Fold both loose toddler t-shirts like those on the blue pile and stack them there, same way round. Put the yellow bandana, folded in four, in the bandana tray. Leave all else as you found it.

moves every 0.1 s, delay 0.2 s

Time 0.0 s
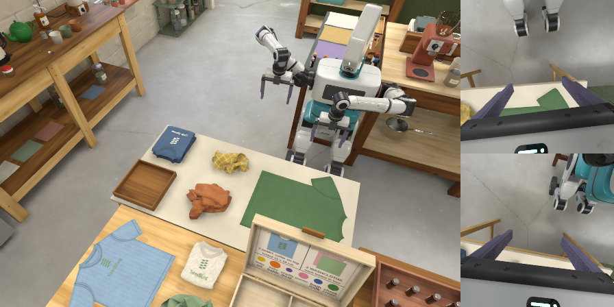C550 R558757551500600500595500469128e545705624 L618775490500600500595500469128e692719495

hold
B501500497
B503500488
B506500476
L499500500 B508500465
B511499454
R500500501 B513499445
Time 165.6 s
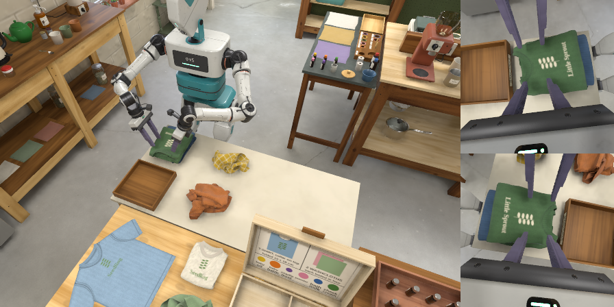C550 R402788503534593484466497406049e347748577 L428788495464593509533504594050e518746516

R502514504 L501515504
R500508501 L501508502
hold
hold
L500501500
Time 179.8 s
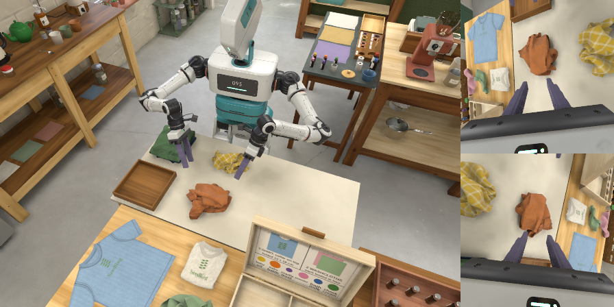C550 R451763447520588457474463411049e398740529 L506763432461588474526537589050e596738470

hold
hold
hold
hold
L500508497503500498497
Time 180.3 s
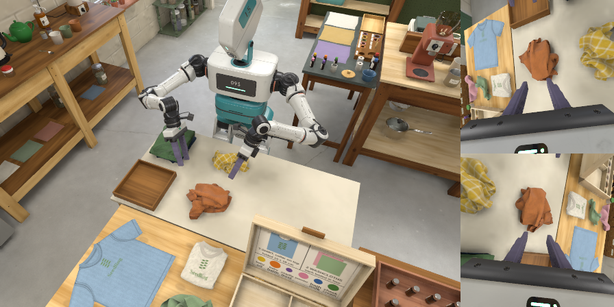C550 R447763449519588457470463412049e396740532 L501763432460588476529538588050e593738467

L501517494506500496500
L501527491509501494500
L502534489511501492500
L502536489513501491497
L501534492513501490500
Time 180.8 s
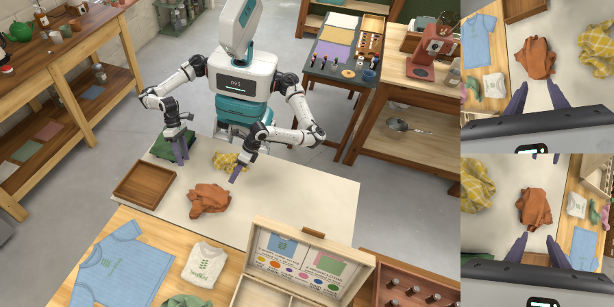C550 R447763449519588457470463412049e396740532 L502770430464592484532528591047e590739466

L501532495511501491497
L500532497509501493500
L498535498505500496497
L496536499
L495530499
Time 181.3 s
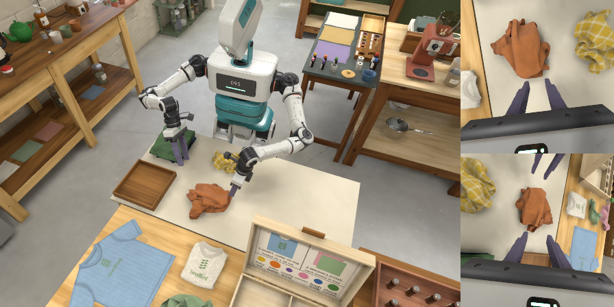C550 R447763449518588457470463412049e396740532 L502789426480598507536501593041e576740464

L494521500
L496510501
L499503501
hold
hold
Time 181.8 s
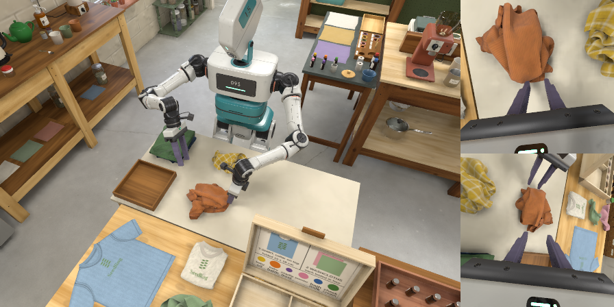C550 R447763449519588457470463412049e396740532 L500802426481598508536500593038e573746465

L500503499
L500506500
L499509501
L497511501
L496512501
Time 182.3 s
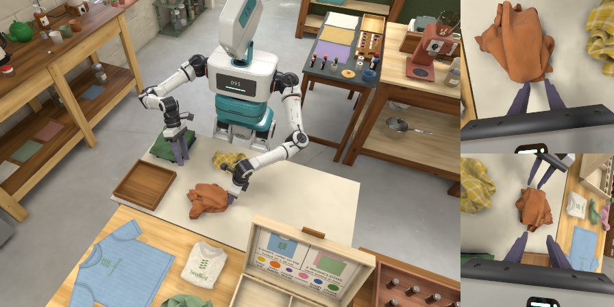C550 R447763449519588457470463412049e396740532 L500803426481598507536500593038e573746465

L495511502
L495508502
L495505501500500500497
hold
L499501500
